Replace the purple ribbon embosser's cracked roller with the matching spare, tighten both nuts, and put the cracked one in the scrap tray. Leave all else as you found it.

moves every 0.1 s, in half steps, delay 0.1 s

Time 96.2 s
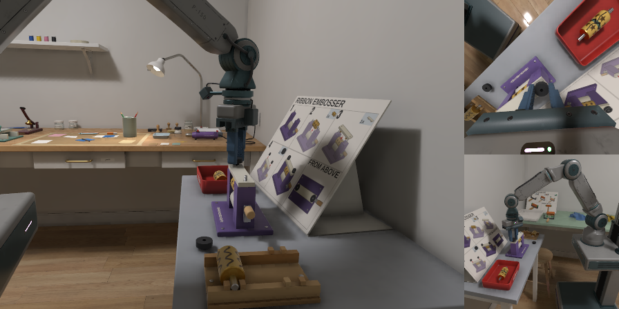C511 R504541429500600500554500584027e437441388

R503504500499616499500
R503504500499618499500
R501506499500618500500
R501506499500610500500
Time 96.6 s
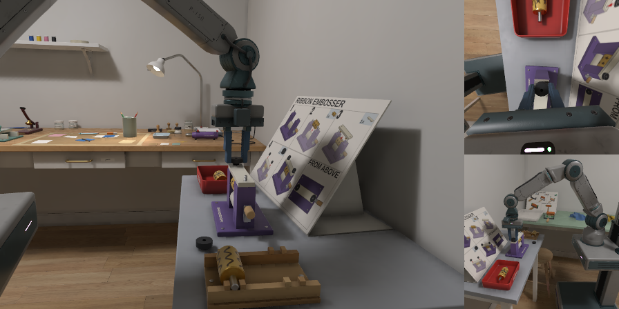C511 R504541429500600500599500517027e434442394

R501504499499570499500
R501504499499528499500
hold
hold
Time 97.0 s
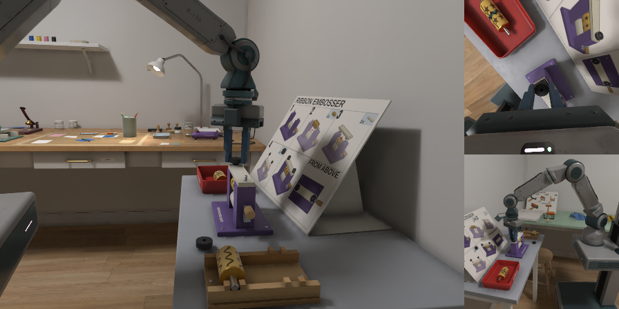C511 R504541429500600500594500466027e432443397

R501504499500500500513
R501502499500492500500
R500500500500454500500
R499498501500412500500
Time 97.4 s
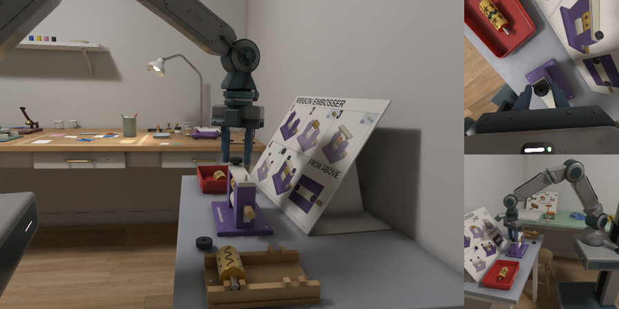C511 R504542429500600500595500467040e432443397

R500498500500390500500
R501500499500386500500
R500498500500386500500
R500498500500384500500
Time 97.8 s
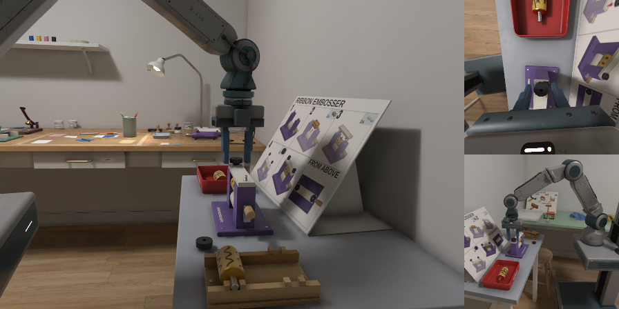C511 R504541429500600500596500528040e434442392

R500500500500384500500
R500500500501386501500
R500500500500386503500
R500500500499386501500
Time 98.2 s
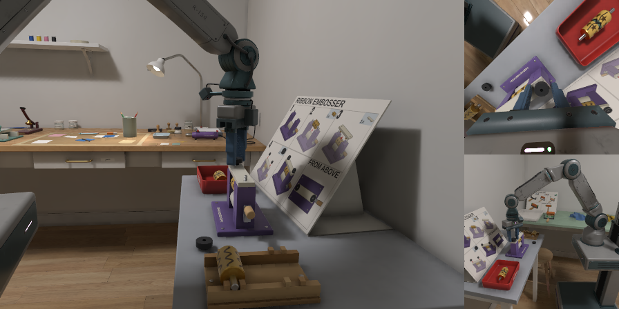C511 R504541429501600500544500590040e438441387

R500500500500384500500
R500500500500384500500
R501500499500386500500
R500500500500386503500
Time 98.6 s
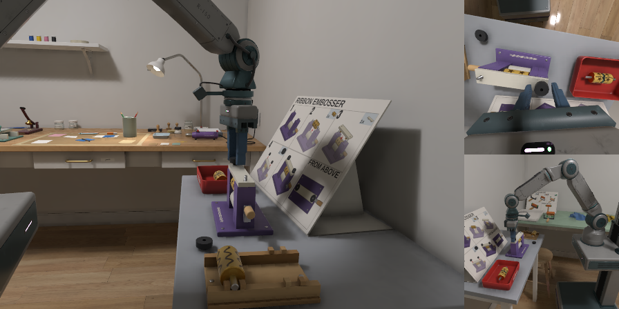C511 R504541429500600500463500593040e441441382

R500500500500386503500
R500500500500386500500
R500500500500384500500
R500500500500384500500
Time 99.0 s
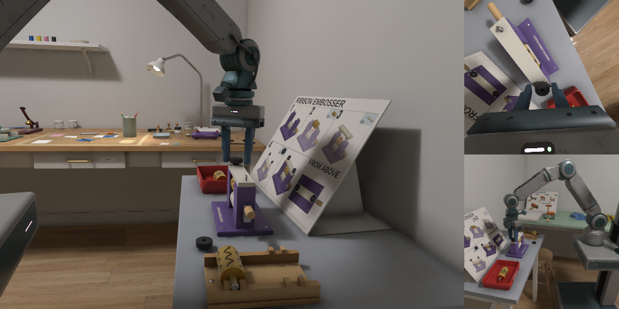C511 R504541429500600500403500525040e445442377

R500500500500386500500
R499500499499386501500
R500500500499386501500
R501500499501386501500e525516468
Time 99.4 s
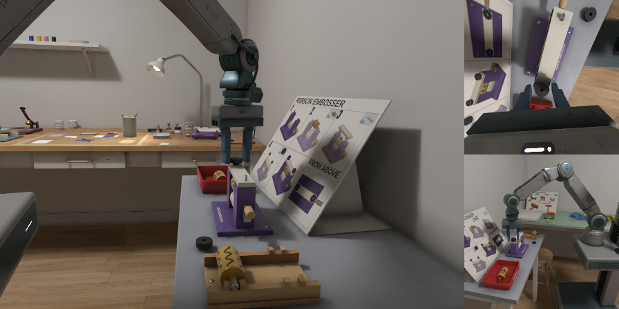C511 R504541429500600500417500445040e449444372

R500500500501386501500
R500500500500392500500
R500500500500430500500
hold
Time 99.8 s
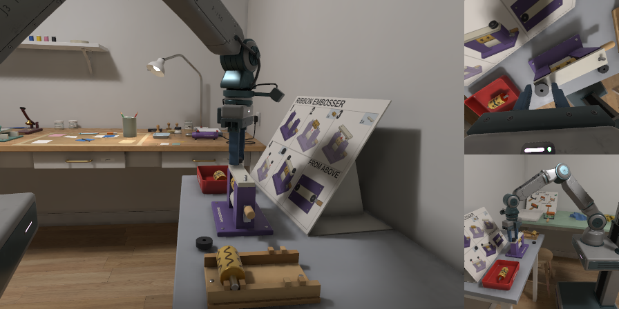C511 R504541429500600500474500403040e453447366

R500500500500496500500
hold
R500500500500500500474
hold
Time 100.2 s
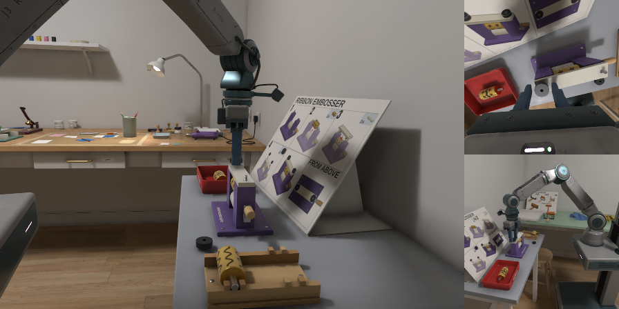C511 R504541429500600500495500400040e454448365

hold
hold
R500500500500526500500
R500500500500570500500
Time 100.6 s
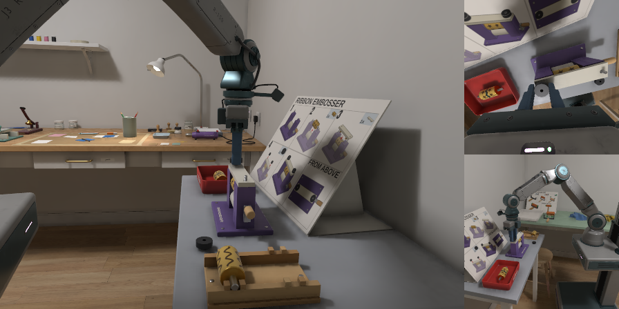C511 R504541429500600500495500400028e454448365

R500500500500602500500
R500500500500614500500
R501500501500616497500
R501500501500616497500
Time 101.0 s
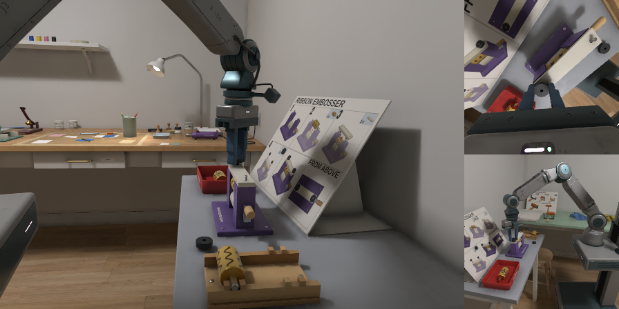C511 R504541429499600500445500416028e451445369

R501500501501614499500
R501500501501614499500
R503500503500616497500
R503500503500616497500
